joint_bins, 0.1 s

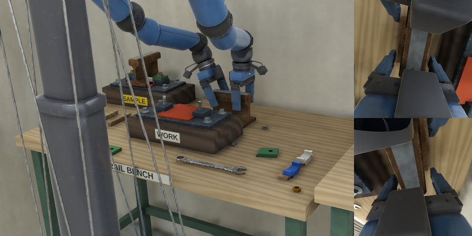R joints -15 34 41 1 -75 -75, 597 -80 78, 0 1 -100, 100 -1 0, 86. L joints -13 35 36 24 -68 -86, 596 13 78, 0 -39 -92, -100 0 0, 85. Torso joints 812. Base. Camera -892 -899 631, 75 57 -33, 58 -81 -8

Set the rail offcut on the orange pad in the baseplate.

128 128 128 128 128 128 127 128 128 128 128 128 128 127 128 128 128 128
